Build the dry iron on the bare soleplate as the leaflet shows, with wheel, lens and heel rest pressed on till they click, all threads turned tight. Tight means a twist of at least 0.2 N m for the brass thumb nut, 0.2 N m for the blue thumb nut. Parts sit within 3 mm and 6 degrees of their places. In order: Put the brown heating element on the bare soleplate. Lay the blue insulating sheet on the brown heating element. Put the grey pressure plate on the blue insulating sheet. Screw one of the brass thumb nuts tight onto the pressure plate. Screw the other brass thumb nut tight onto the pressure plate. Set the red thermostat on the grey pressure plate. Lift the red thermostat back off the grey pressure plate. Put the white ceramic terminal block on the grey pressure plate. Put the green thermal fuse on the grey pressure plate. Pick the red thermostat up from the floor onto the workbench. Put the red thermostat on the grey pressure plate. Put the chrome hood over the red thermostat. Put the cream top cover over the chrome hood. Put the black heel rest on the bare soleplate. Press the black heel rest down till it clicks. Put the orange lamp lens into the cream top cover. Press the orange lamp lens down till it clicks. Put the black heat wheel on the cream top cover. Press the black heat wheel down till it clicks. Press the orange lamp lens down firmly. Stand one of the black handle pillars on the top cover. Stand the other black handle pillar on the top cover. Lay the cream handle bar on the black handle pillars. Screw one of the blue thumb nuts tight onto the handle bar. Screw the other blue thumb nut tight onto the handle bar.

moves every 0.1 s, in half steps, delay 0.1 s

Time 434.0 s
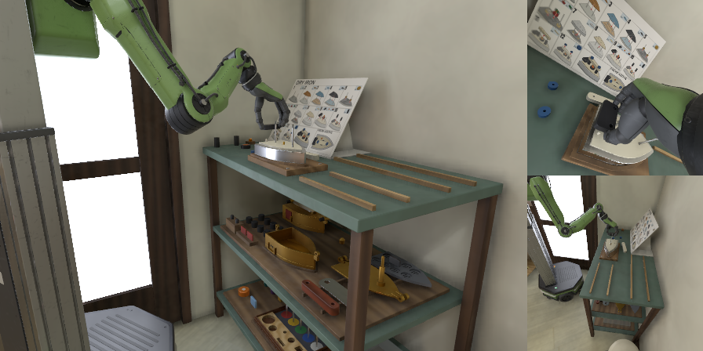C515 R507539531506600499592494540050t515515624i521584626m504575624r488576622e456521458

R500522500
R500516500
R500510500
R500506500
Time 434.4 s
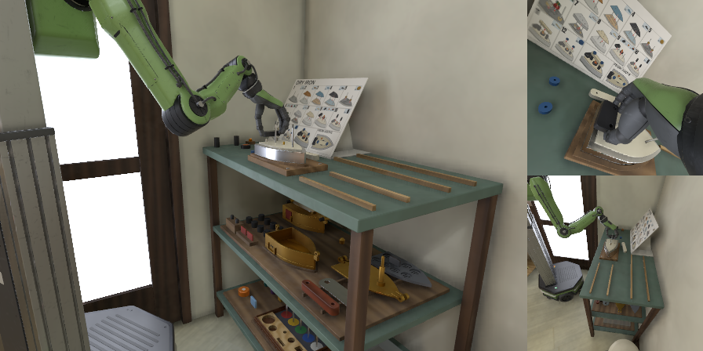C515 R507543531506600500592495540050t515515624i521584626m504575624r488576622e456522457

hold
R498500501500500500500
R498500501
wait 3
R500502500502502499500
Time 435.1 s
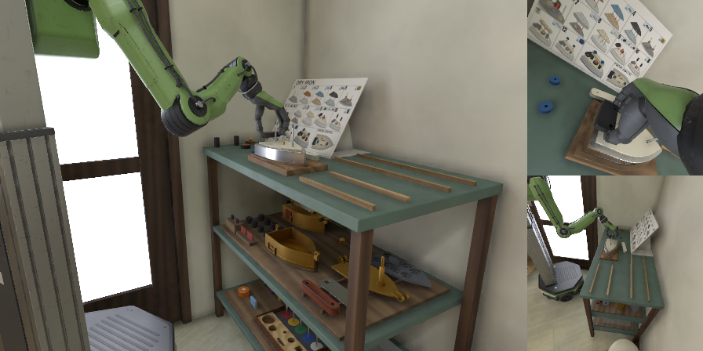C515 R507544531506600500592495540050t515515624i521584626m504575624r488576622e455522457

R500504500
R500506500500500500500
R500506500
R498506501
